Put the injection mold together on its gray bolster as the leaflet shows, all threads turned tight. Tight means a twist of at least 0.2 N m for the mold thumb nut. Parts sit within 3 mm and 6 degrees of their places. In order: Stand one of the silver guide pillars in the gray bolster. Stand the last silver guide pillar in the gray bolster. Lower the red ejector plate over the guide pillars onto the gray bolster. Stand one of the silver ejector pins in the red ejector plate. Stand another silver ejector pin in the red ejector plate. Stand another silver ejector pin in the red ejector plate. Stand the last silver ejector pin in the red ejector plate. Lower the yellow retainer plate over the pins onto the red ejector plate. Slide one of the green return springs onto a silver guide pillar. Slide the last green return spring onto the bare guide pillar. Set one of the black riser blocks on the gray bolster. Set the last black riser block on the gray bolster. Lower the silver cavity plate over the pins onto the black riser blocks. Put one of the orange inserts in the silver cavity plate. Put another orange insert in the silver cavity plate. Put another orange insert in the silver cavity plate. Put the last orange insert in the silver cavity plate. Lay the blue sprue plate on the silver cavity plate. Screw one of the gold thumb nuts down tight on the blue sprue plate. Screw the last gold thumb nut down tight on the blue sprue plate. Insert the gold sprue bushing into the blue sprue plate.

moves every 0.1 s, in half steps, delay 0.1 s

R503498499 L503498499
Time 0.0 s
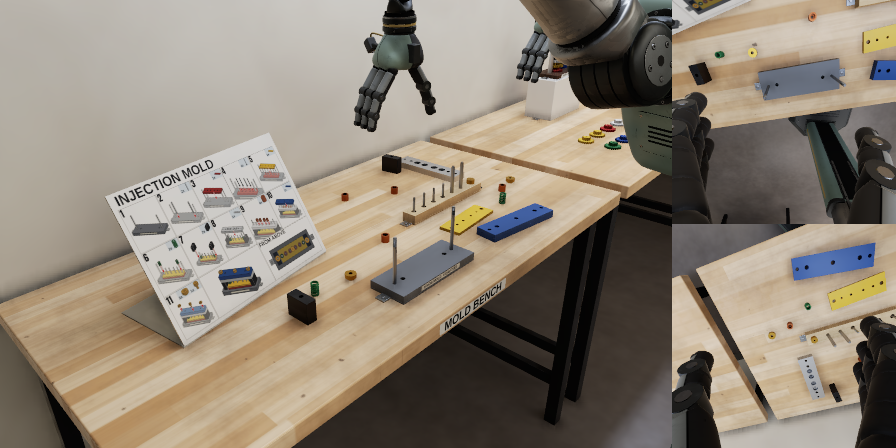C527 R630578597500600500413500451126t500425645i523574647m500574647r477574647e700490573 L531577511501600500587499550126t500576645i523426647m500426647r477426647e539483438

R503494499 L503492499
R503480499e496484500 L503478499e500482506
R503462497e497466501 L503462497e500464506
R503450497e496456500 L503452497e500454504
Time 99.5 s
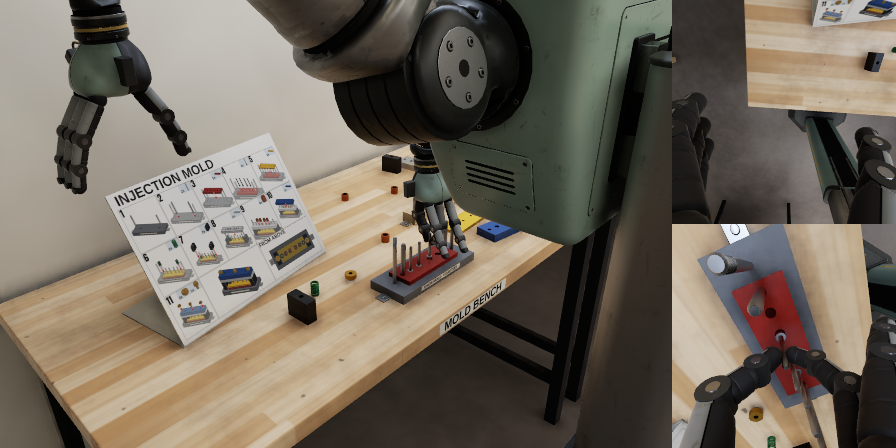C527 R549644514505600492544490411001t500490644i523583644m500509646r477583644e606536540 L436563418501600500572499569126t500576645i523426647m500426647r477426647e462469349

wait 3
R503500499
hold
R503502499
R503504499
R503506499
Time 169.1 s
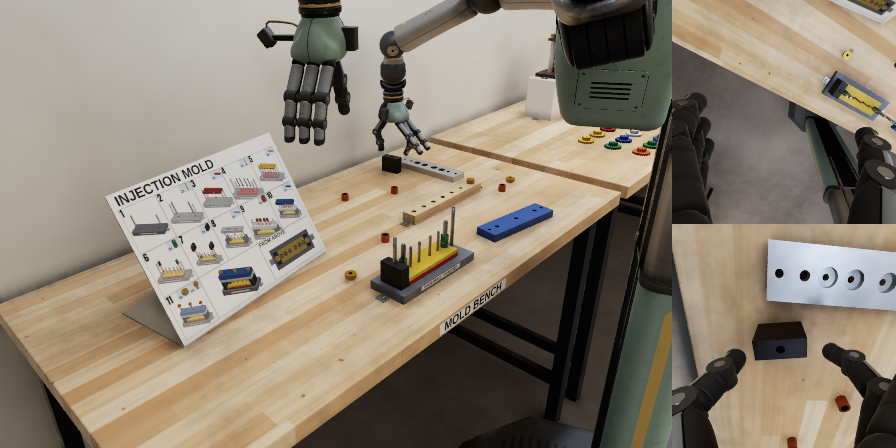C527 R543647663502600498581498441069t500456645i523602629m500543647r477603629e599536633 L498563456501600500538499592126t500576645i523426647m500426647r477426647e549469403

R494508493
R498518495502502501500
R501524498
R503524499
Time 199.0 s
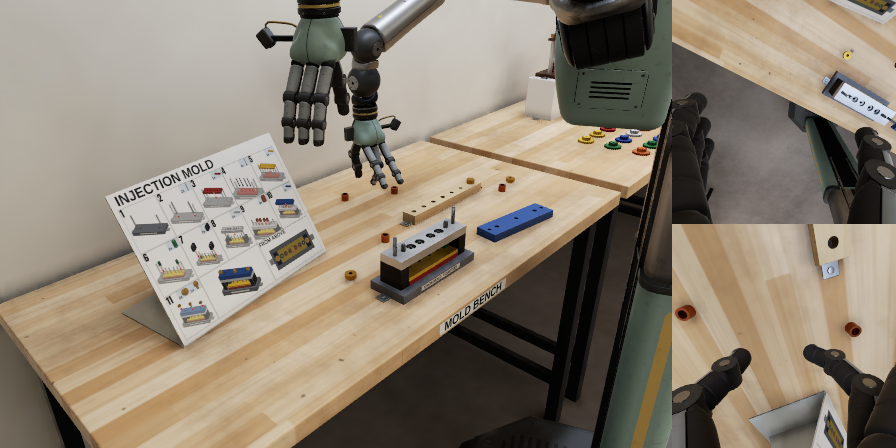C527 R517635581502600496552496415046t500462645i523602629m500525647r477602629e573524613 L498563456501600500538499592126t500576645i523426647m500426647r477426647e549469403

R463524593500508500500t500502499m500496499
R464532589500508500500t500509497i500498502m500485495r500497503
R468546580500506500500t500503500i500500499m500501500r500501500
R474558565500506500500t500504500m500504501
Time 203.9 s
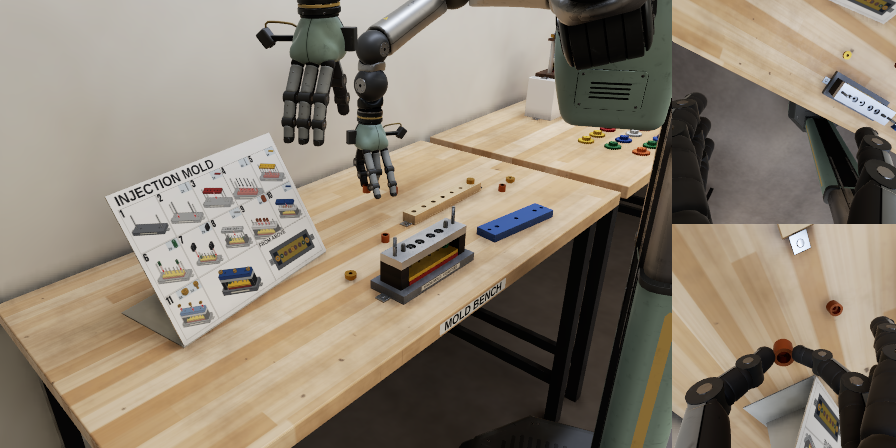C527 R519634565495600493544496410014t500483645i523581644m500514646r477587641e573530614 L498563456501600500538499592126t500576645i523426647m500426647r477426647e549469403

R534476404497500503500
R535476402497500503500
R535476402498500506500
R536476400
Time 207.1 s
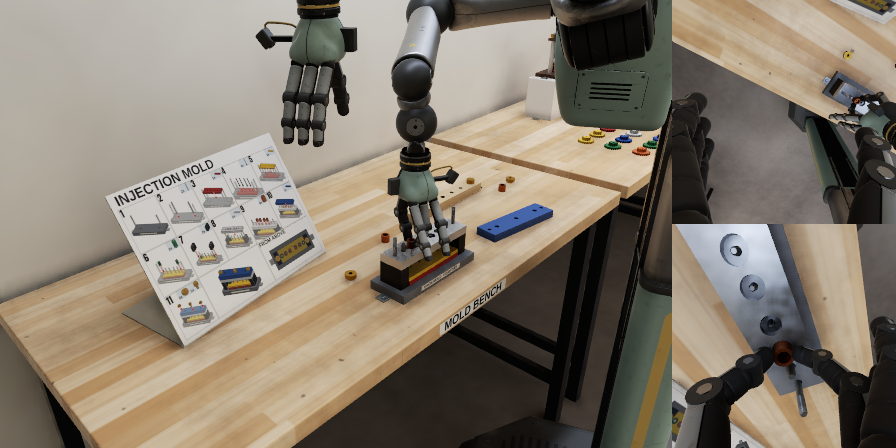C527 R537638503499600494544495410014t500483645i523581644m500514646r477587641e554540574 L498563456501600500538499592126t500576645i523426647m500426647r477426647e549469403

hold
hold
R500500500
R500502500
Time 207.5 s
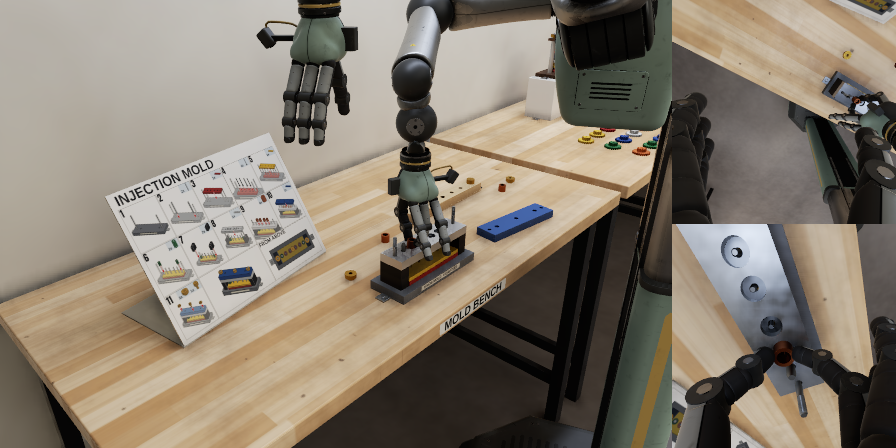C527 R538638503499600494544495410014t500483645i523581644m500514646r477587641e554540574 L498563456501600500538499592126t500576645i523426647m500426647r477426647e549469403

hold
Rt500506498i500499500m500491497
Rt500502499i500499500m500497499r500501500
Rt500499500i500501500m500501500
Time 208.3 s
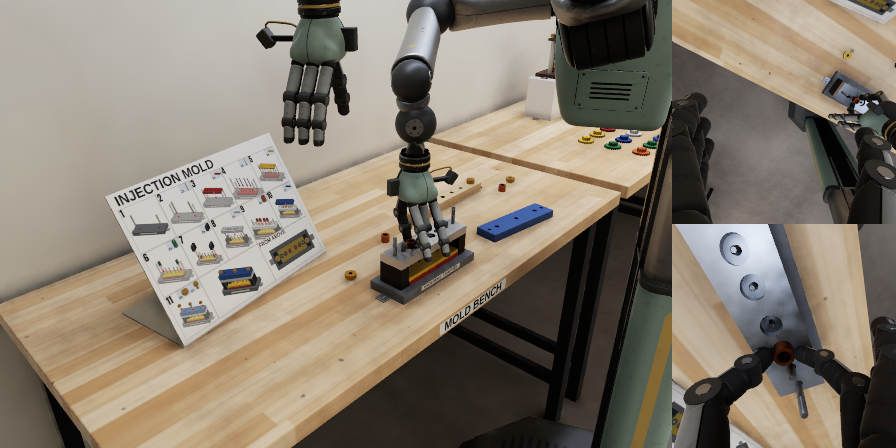C527 R537639503499600494544495410017t500481645i523581644m500516647r477588641e554540573 L498563456501600500538499592126t500576645i523426647m500426647r477426647e549469403

Rt500496500m500504500
Rt500497500i500509495r500509494
Ri500512493m500502500
Ri500511493r500512491
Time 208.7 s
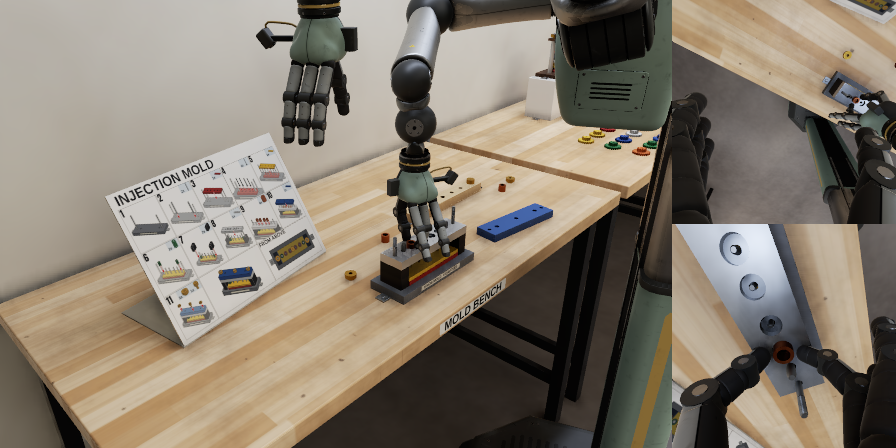C527 R537639503499600494544495410024t500478645i523583643m500520647r477587641e554540573 L498563456501600500538499592126t500576645i523426647m500426647r477426647e549469403

Ri500508494r500507495
hold
Ri500506496r500504497
Ri500512490r500505496
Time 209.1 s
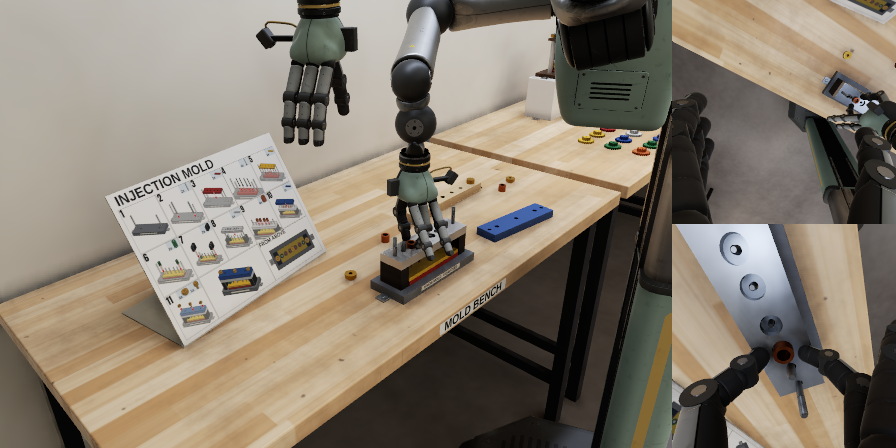C527 R537639503499600494544495410025t500478645i523592638m500520647r477596635e554540573 L498563456501600500538499592126t500576645i523426647m500426647r477426647e549469403

R504494501i500509492r500505496
R502474505500502500500r500504496
R499454513500504500500i500502498e499464513
R493454545501510498500r500503497e502442531
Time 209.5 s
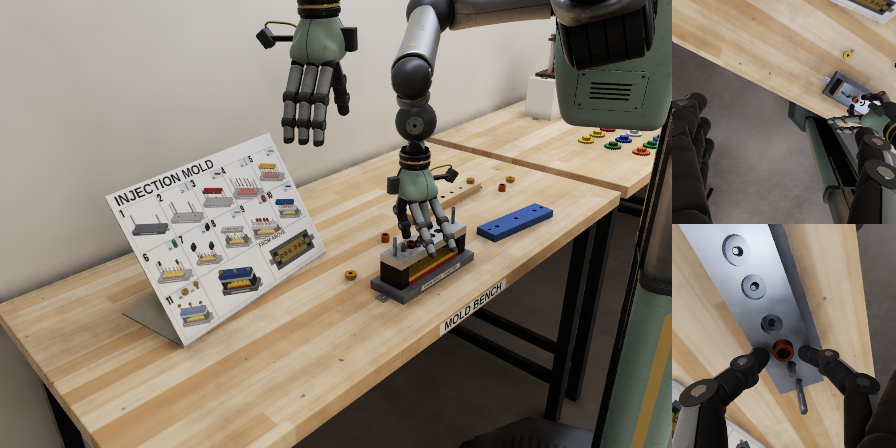C527 R537636504499600494544495410025t500478645i523601630m500520647r477601631e554538574 L498563456501600500538499592126t500576645i523426647m500426647r477426647e549469403

R486466576501518498500t500499500m500501500r500503498e511450558
R483484595501522498500t500498500m500502500e520476573
R481500600499524497500
R481514600499524497500m500502500
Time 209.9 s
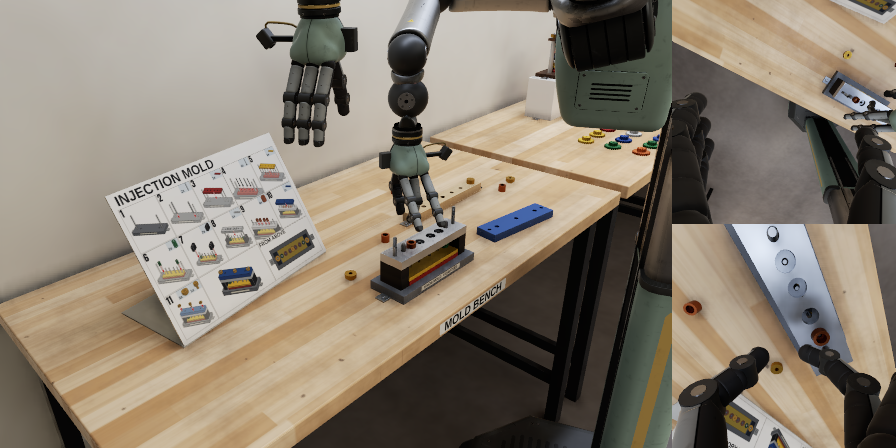C527 R534629518499600495533495406027t500477645i523603629m500521647r477601630e557529586 L498563456501600500538499592126t500576645i523426647m500426647r477426647e549469403

R481524596501522498500
R482534588503522499500
R485548580501520498500
R489568565501516498500
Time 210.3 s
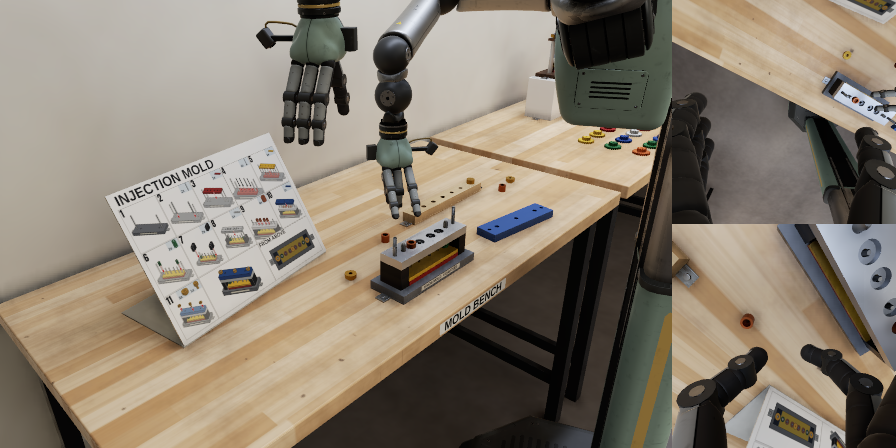C527 R530635539500600495516495401029t500476645i523603629m500523647r477602629e563532600 L498563456501600500538499592126t500576645i523426647m500426647r477426647e549469403

R491580544500512500500e507544505
R497572523
R501552509
R502526501
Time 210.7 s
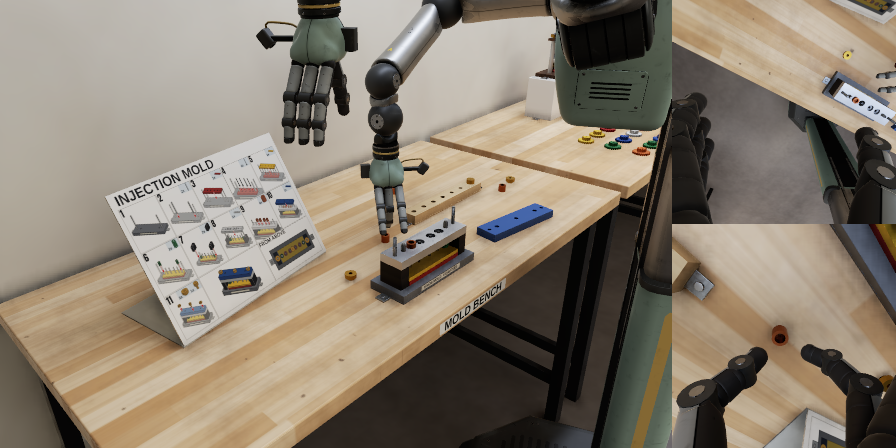C527 R528650549501600495507495400030t500476645i523603629m500523647r477602629e566540603 L498563456501600500538499592126t500576645i523426647m500426647r477426647e549469403

hold
R504498500
hold
hold
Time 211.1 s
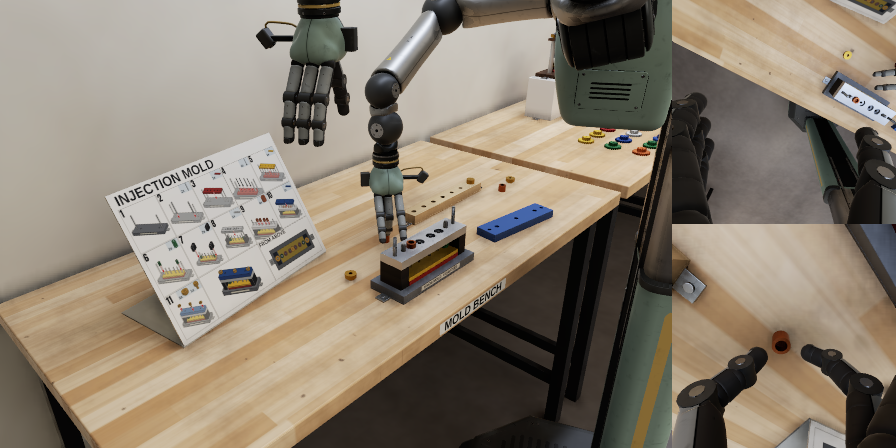C527 R528654549500600495507495400030t500476645i523603629m500523647r477602629e566543602 L498563456501600500538499592126t500576645i523426647m500426647r477426647e549469403

R504504501
R504508501
R502512501
R502514501
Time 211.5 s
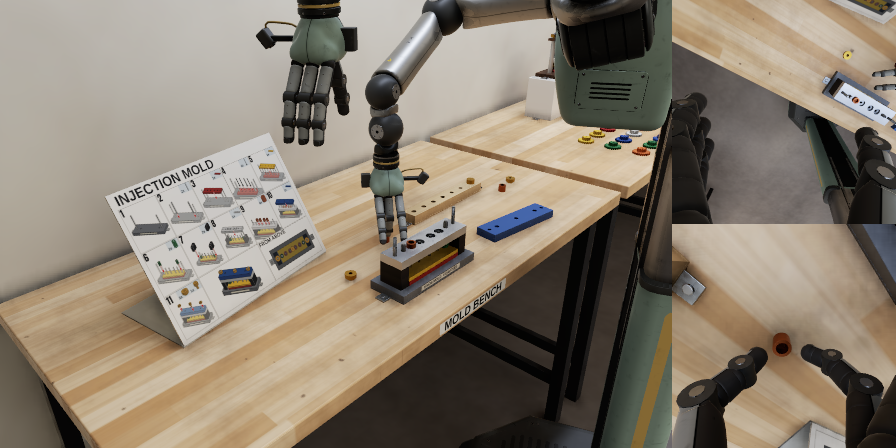C527 R528655549500600495507495400030t500476645i523603629m500523647r477602629e566543602 L498563456501600500538499592126t500576645i523426647m500426647r477426647e549469403

R502516501
R502514501
R502508501
hold
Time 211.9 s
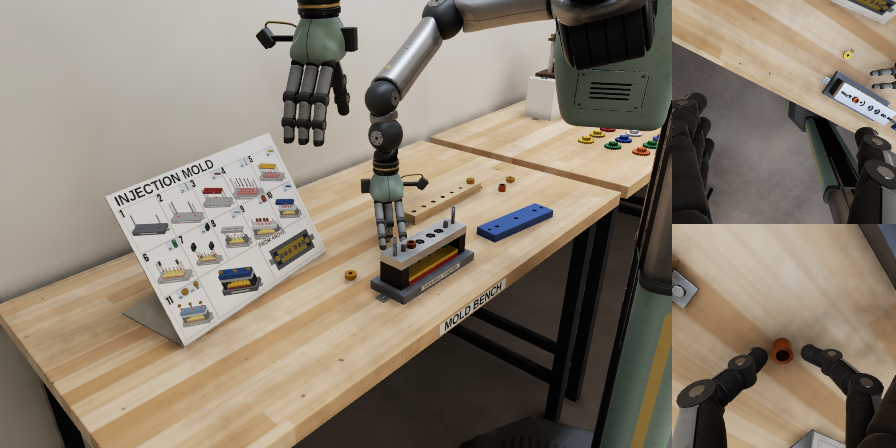C527 R528659549501600495507495400030t500476645i523603629m500523647r477602629e566546601 L498563456501600500538499592126t500576645i523426647m500426647r477426647e549469403

hold
Rt500502500m500497500
Rt500505500m500494500
Rt500505500
Rt500505500m500494500
Rt500505500m500494500
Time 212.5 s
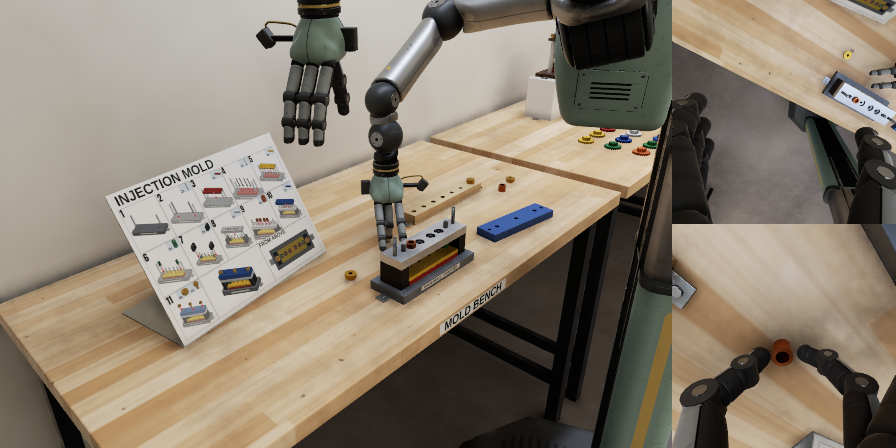C527 R528659549500600495507495400022t500479645i523603629m500519647r477602629e566546601 L498563456501600500538499592126t500576645i523426647m500426647r477426647e549469403

Rt500505500m500494500
Rt500501500m500497499
Rt500504498i500497502m500492496r500498502
Rt500507497i500494505m500488495r500494505
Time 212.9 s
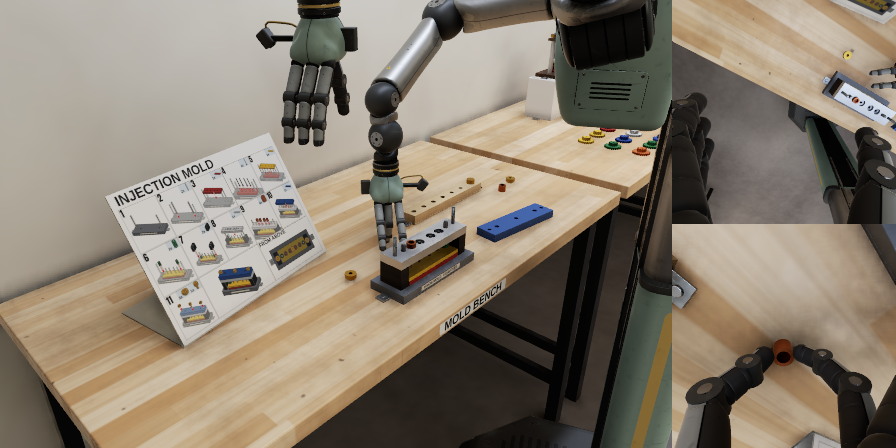C527 R528659549500600495507495400016t500482646i523603629m500516648r477602629e566546601 L498563456501600500538499592126t500576645i523426647m500426647r477426647e549469403

Ri500494505
Rt500508497i500494505m500489496r500494505
Rt500508497i500494505r500494505
Rt500506498i500493505m500493497r500493505
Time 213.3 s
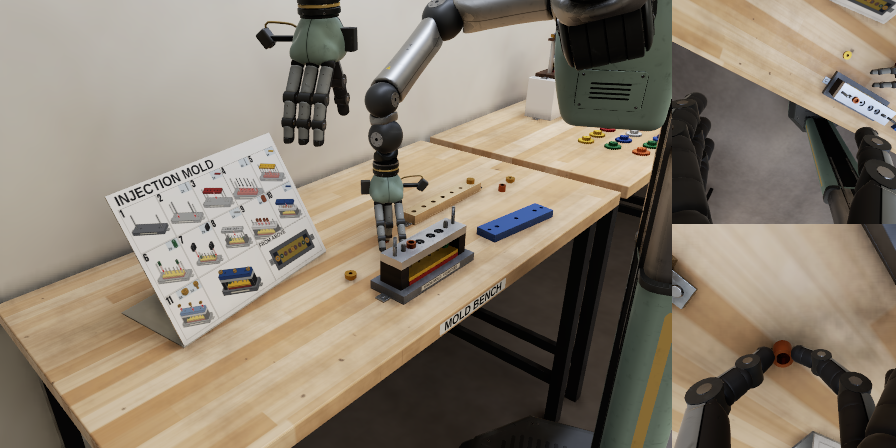C527 R528659549500600495507495400014t500482645i523596634m500514646r477597634e566546601 L498563456501600500538499592126t500576645i523426647m500426647r477426647e549469403

Rt500504499i500493504m500495498r500496503
Rr500499500
R504494501i500497502r500500499
R504474500i500500501
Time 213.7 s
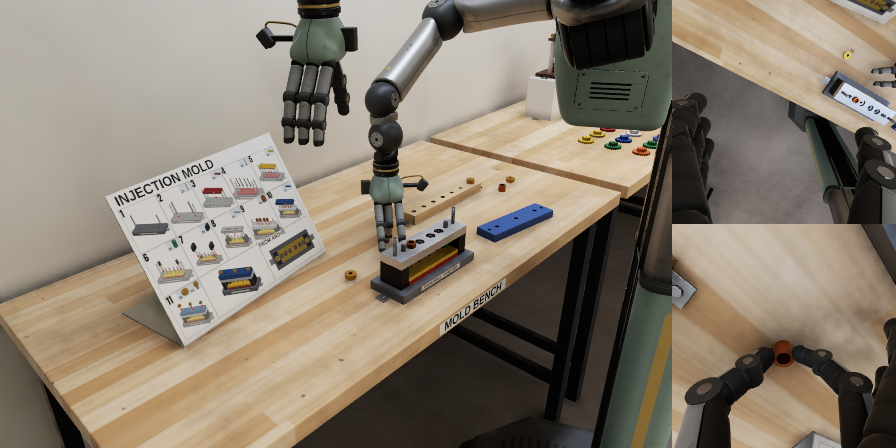C527 R528659549500600495507495400015t500482645i523588639m500515647r477591638e566546601 L498563456501600500538499592126t500576645i523426647m500426647r477426647e549469403

R504450495i500501500r500498501
R509426484499494502500e494454504
R516414470499490504500i500501499
R523418453498486506500
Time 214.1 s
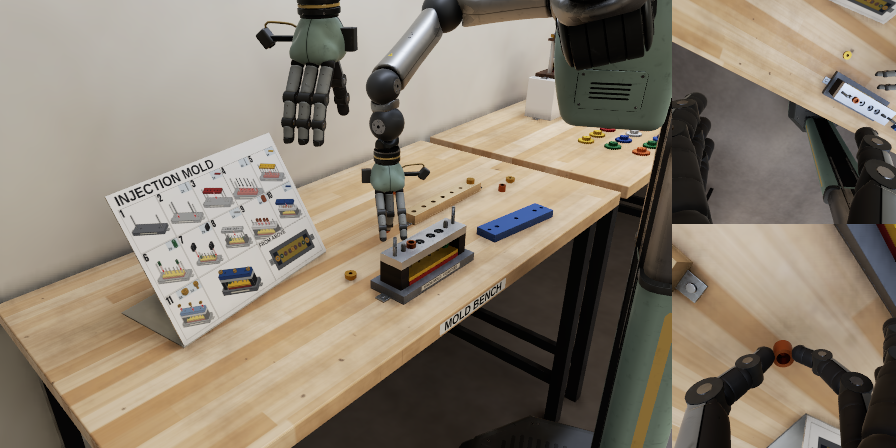C527 R528649547500600494509494401015t500482645i523589640m500515647r477590639e566540603 L498563456501600500538499592126t500576645i523426647m500426647r477426647e549469403

R529430438498482506500i500499500m500493498r500499501
R532440427499480508500t500506498i500497501m500492497r500498502
R535452419498478510500t500507498i500495503m500491497r500495503
R536464415498476510500t500506498i500495503m500492497
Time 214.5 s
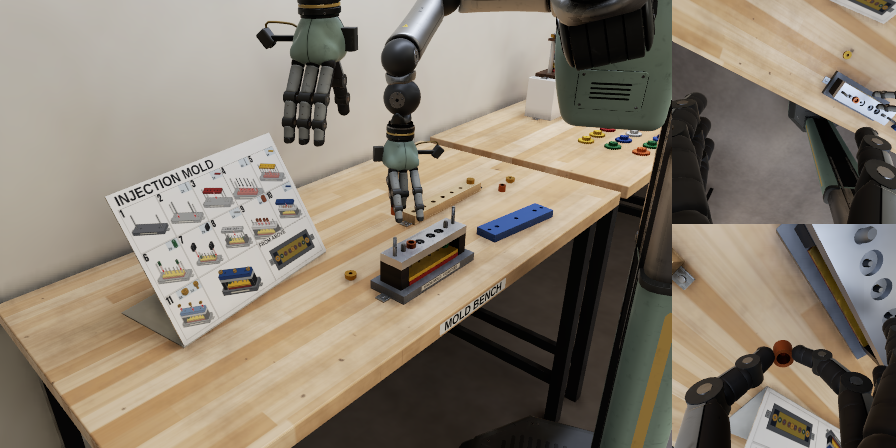C527 R533633534495600493521494403014t500482645i523588640m500514647r477589640e564532600 L498563456501600500538499592126t500576645i523426647m500426647r477426647e549469403

R537472414496476509500t500504498i500498501m500494498r500499500e474488446
R536492415496476509500t500503499i500502499e474494442
R533512423498478510500i500504498r500503498e476512441
R522532455500488506500t500504499i500504498r500503498e487530458
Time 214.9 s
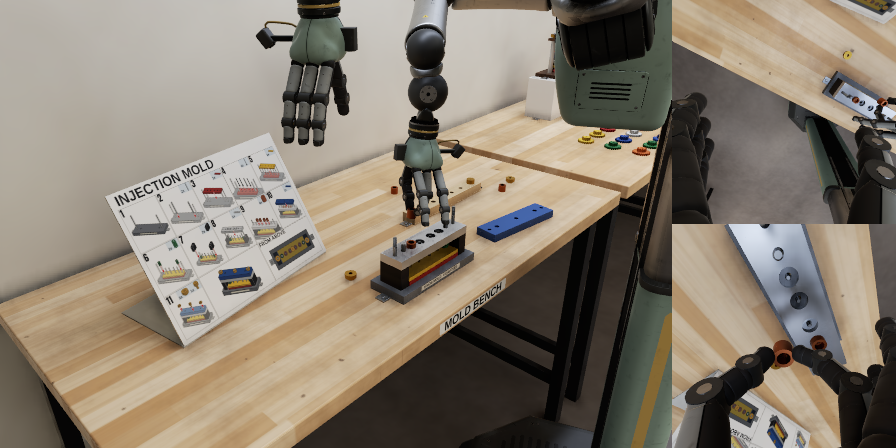C527 R540628515489599490540495408014t500482645i523584642m500515647r477585641e558529589 L498563456501600500538499592126t500576645i523426647m500426647r477426647e549469403

R510538485499496502500e495528485
R504526500
hold
hold
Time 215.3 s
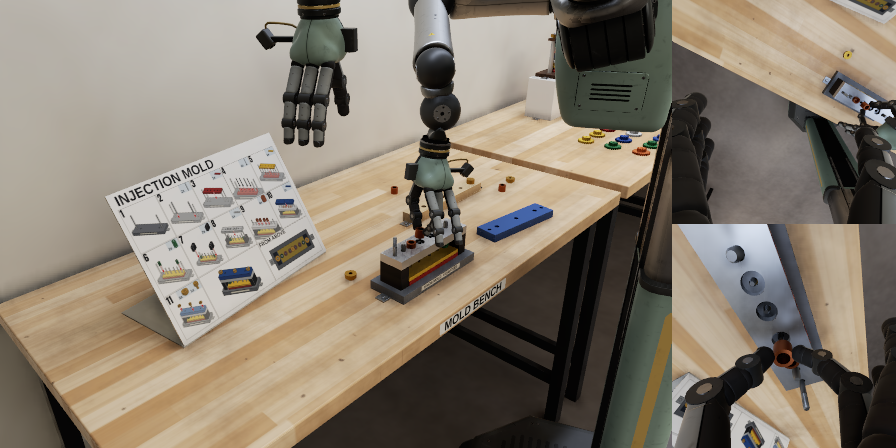C527 R543635508487599489545496411015t500482645i523588640m500515647r477588640e556534583 L498563456501600500538499592126t500576645i523426647m500426647r477426647e549469403

R502498501
hold
R506504502499500504500
R507508505
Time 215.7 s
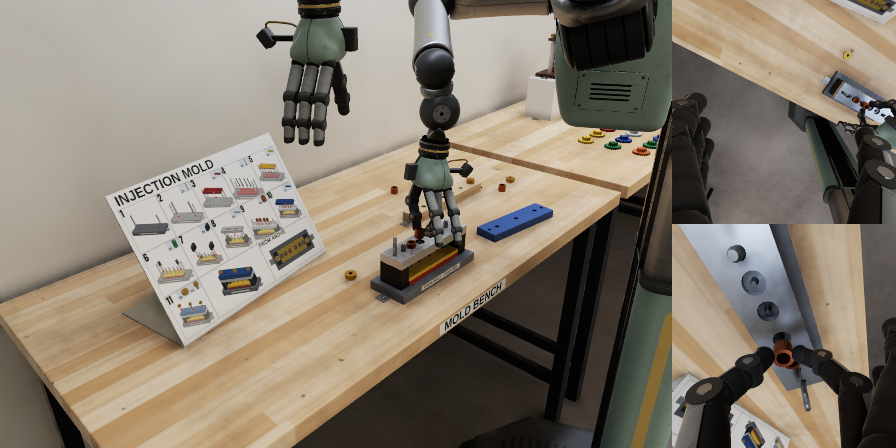C527 R543635508487599489545496411015t500482645i523588640m500515647r477588639e556534583 L498563456501600500538499592126t500576645i523426647m500426647r477426647e549469403

R507508505499498502500
R504506501
R502504501499500502500
R502504501
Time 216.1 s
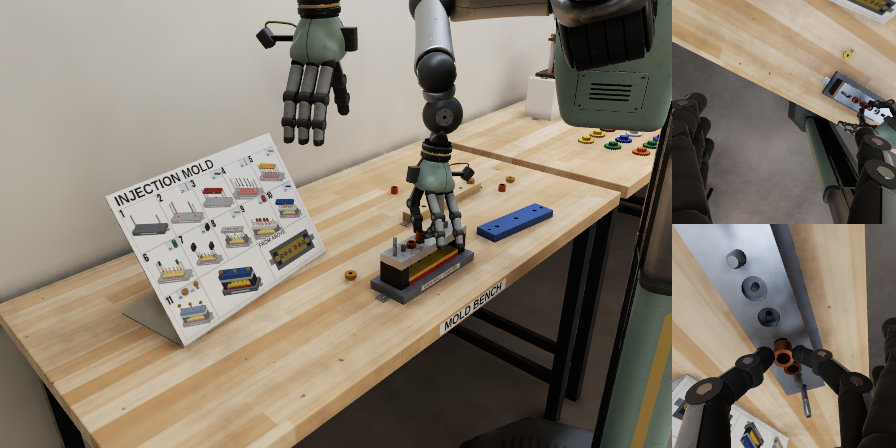C527 R543637509486598488546496411015t500482645i523588640m500515647r477588639e556536584 L498563456501600500538499592126t500576645i523426647m500426647r477426647e549469403

R504502501
R506500502501500498500
R504498501503500493500
R498500499508500486500
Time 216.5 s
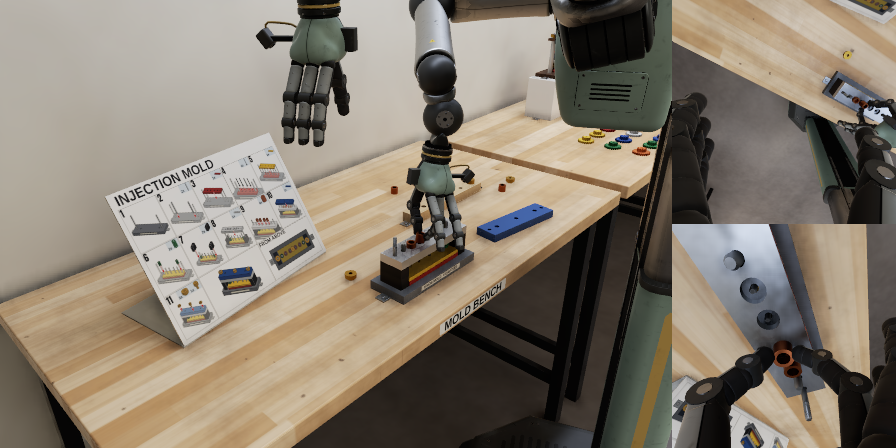C527 R544638509486598488545496411015t500482645i523588640m500515647r477588639e556536584 L498563456501600500538499592126t500576645i523426647m500426647r477426647e549469403

R496500499509500482500
R497500497509500482500
R500500500506502490500
R502498501
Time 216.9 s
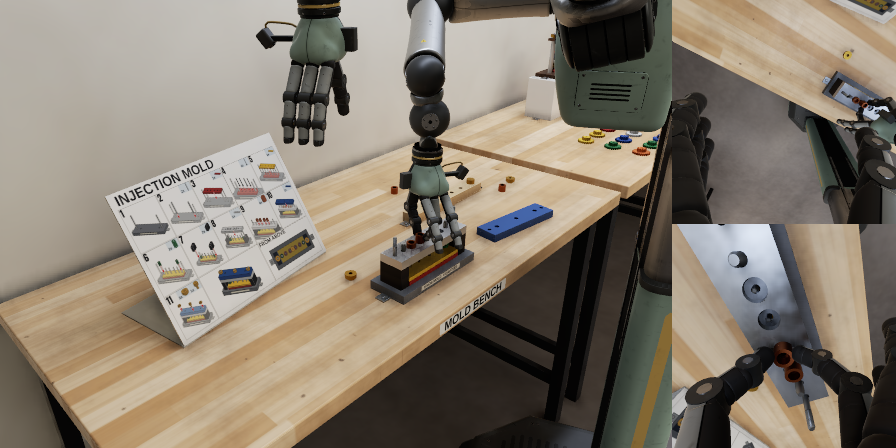C527 R543638509498600494545496411014t500482645i523588640m500515647r477588639e555536578 L498563456501600500538499592126t500576645i523426647m500426647r477426647e549469403

R504498501500500500500
hold
hold
R502500501
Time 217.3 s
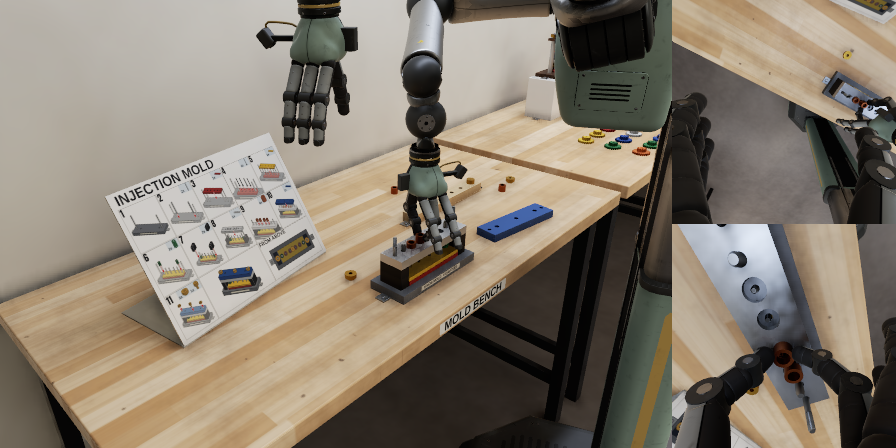C527 R543638508499600495544496411014t500482645i523588640m500515647r477588639e554536578 L498563456501600500538499592126t500576645i523426647m500426647r477426647e549469403

R502502501
R502502501
Rt500503499i500501499m500496499r500501500
Rt500501500i500501500m500499500r500501500
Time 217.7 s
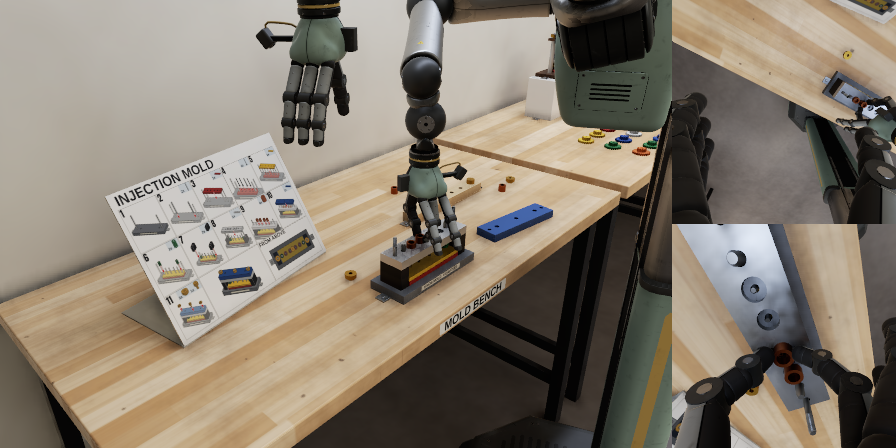C527 R543639508499600495544496410014t500482645i523588640m500515647r477588639e554536577 L498563456501600500538499592126t500576645i523426647m500426647r477426647e549469403

Rt500499500i500499500m500501500r500499500
Ri500499501r500499500
Rt500499500
Rt500498500i500501499m500502500r500501499
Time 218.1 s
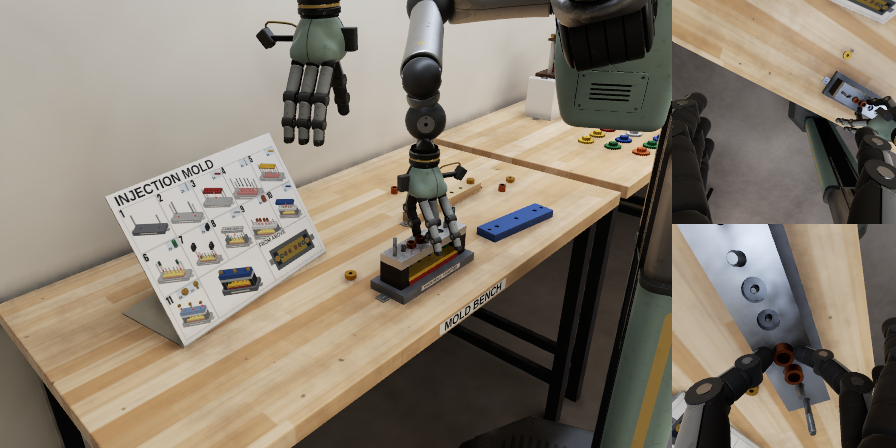C527 R543639508499600495544496411016t500482645i523588640m500516647r477588640e554536577 L498563456501600500538499592126t500576645i523426647m500426647r477426647e549469403

Rt500496500i500502499m500504500r500502499
Ri500508494m500505500r500507495
Ri500510492r500510493
Ri500510492r500510493
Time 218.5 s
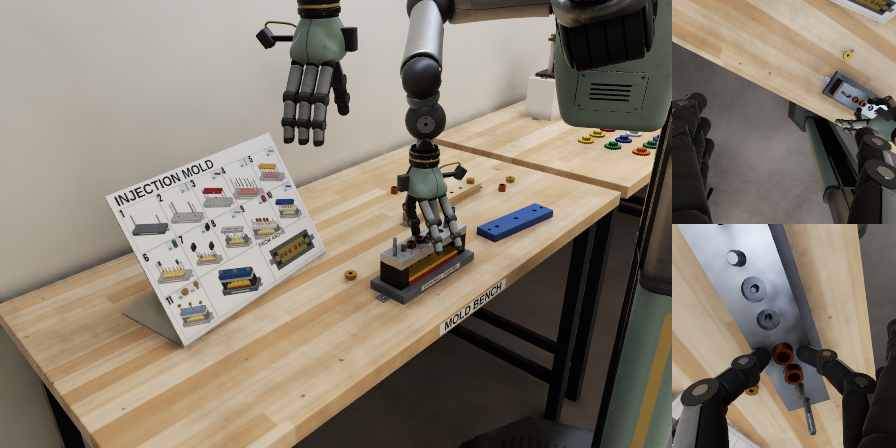C527 R543639508499600495544496411024t500478645i523593637m500519647r477592637e554536577 L498563456501600500538499592126t500576645i523426647m500426647r477426647e549469403

Ri500508494r500508495
hold
Rr500502498
hold
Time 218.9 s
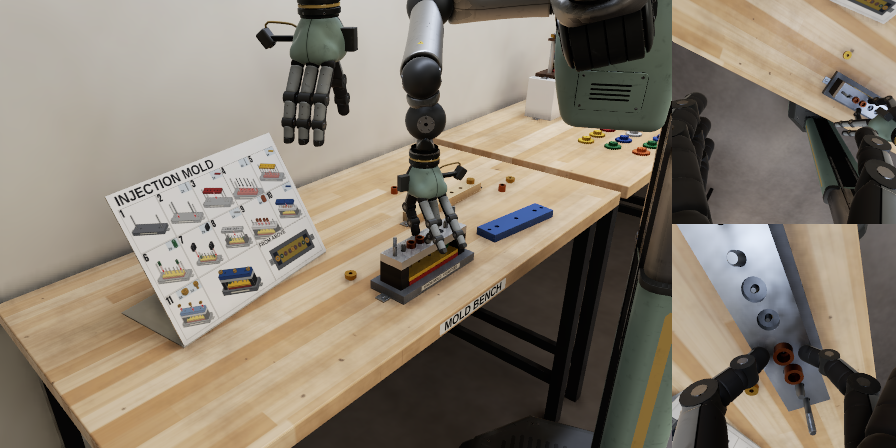C527 R543639508499600495544496411026t500478645i523602630m500521647r477601630e554536577 L498563456501600500538499592126t500576645i523426647m500426647r477426647e549469403

Rr500503497
R502494501r500503498
R502472505i500500499
R502450516
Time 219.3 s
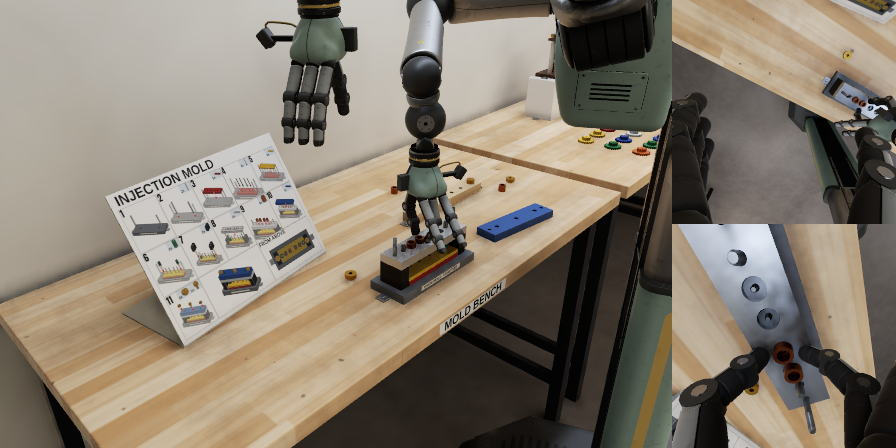C527 R543638508499600495544496411026t500478645i523602630m500521647r477601631e554536577 L498563456501600500538499592126t500576645i523426647m500426647r477426647e549469403

R501446546i500501499
R500454580t500499500m500501500r500501499
R499472599t500498500i500503498m500502500
R499490605501500498500i500503497e537476584
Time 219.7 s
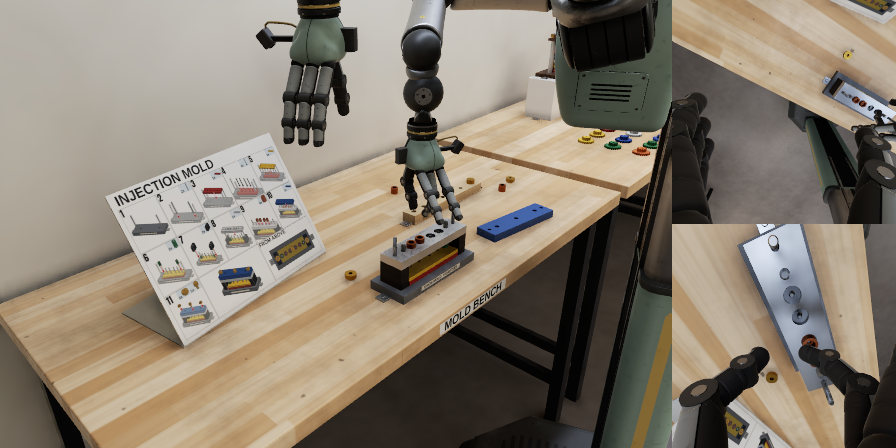C527 R542627521499600495544496411026t500477645i523600631m500521647r477602629e557529588 L498563456501600500538499592126t500576645i523426647m500426647r477426647e549469403

R498502607i500502498
R497508604
R499512603
R499512603501500498500
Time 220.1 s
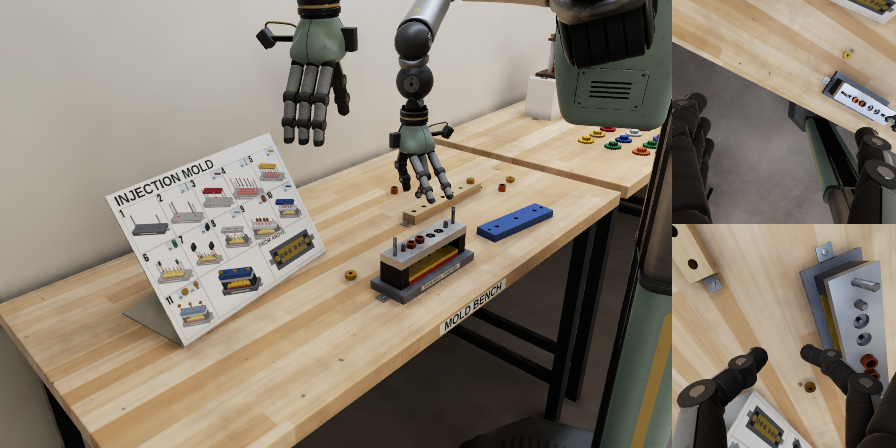C527 R542628544500600495544495411029t500476645i523602629m500523647r477603629e567525606 L498563456501600500538499592126t500576645i523426647m500426647r477426647e549469403

R499512605
R498512607
R499512605500500500500e553494550
R497514604
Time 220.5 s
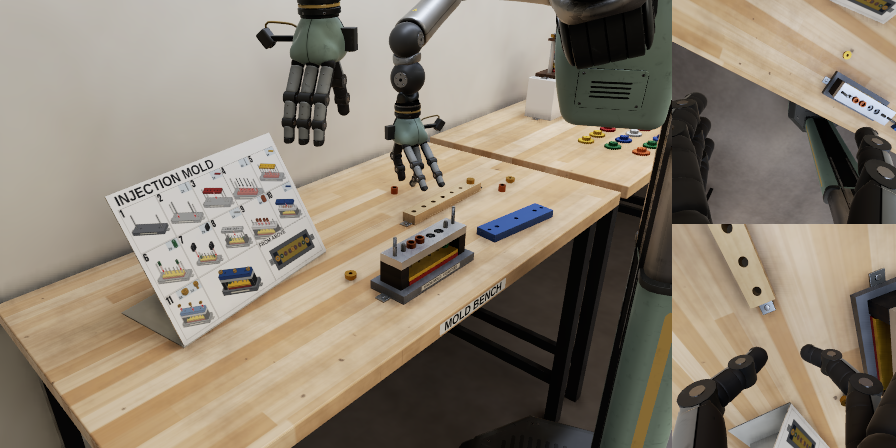C527 R541631567501600495544495411029t500476645i523603629m500523647r477603629e580526621 L498563456501600500538499592126t500576645i523426647m500426647r477426647e549469403

R497514604
R497514604
R499516605501500498500
R499518603
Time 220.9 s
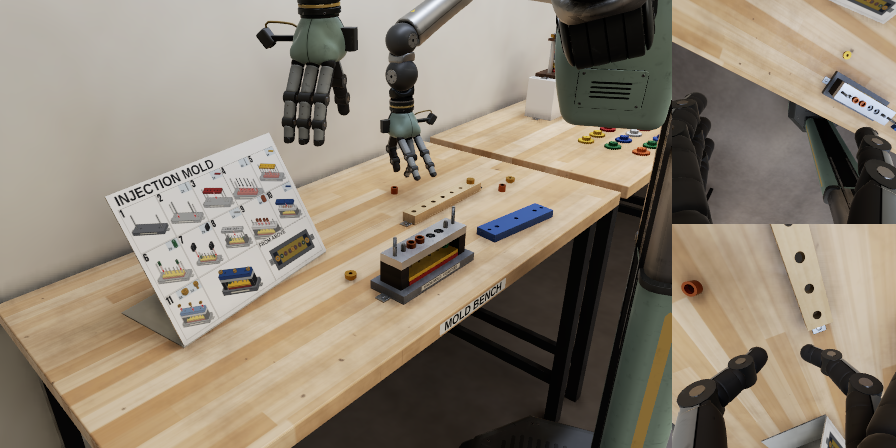C527 R541634591501600495544495411029t500476645i523603629m500523647r477603629e592526630 L498563456501600500538499592126t500576645i523426647m500426647r477426647e549469403

R498524601e524504514
R498534596e514508508
R497548587
R499562573
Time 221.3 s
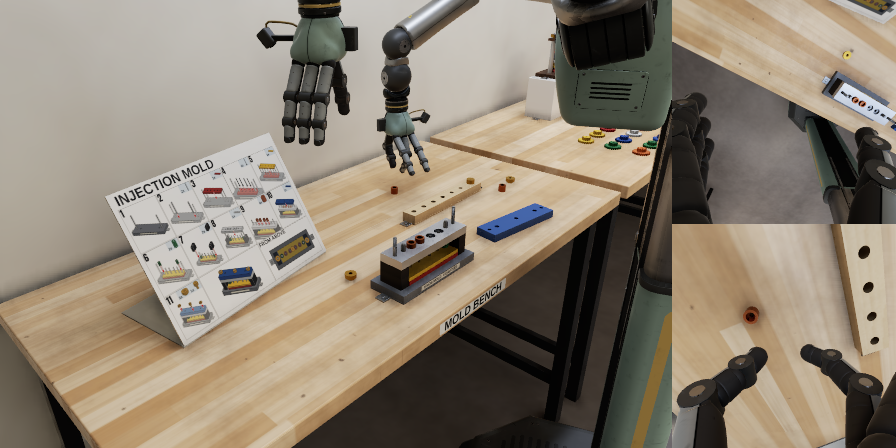C527 R540641613502600495545494411029t500476645i523603629m500523647r477603629e598527633 L498562456501600500538499592126t500576645i523426647m500426647r477426647e549469403

R499560540
R500550515
R502528501
hold
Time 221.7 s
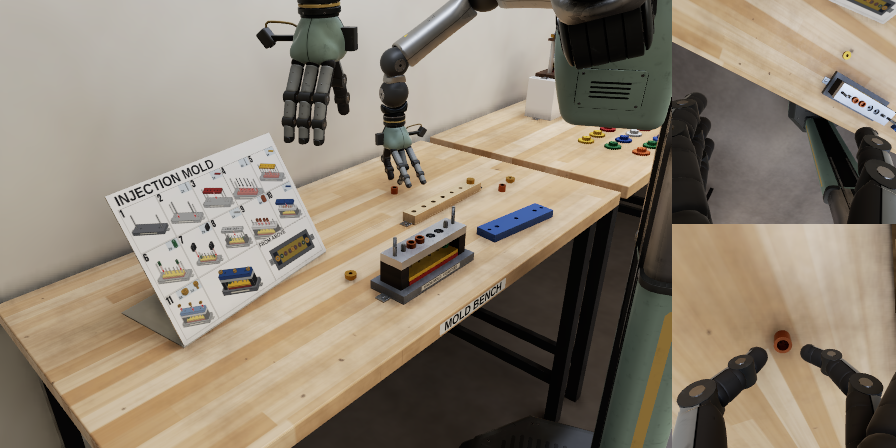C527 R540654621502600495545494411029t500476645i523603629m500523647r477603629e597534632 L498563456501600500538499592126t500576645i523426647m500426647r477426647e549469403

hold
hold
hold
hold
hold
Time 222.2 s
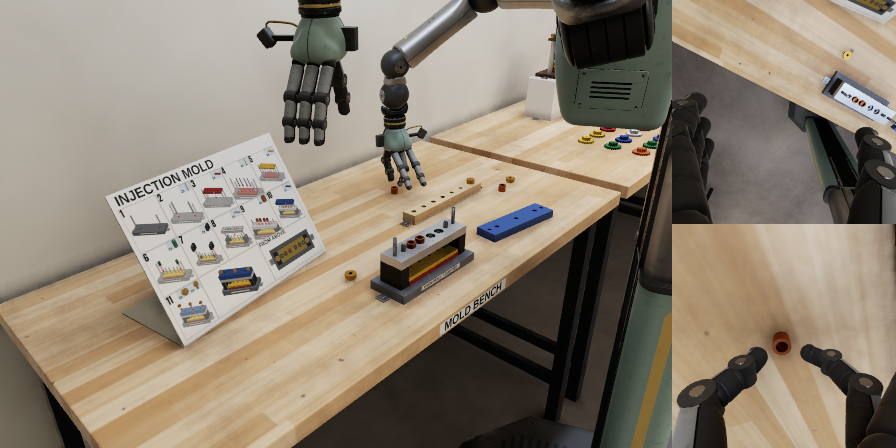C527 R540654621502600495545495411029t500476645i523603629m500523647r477603629e597535632 L498563456501600500538499592126t500576645i523426647m500426647r477426647e549469403

R501498498
hold
hold
hold
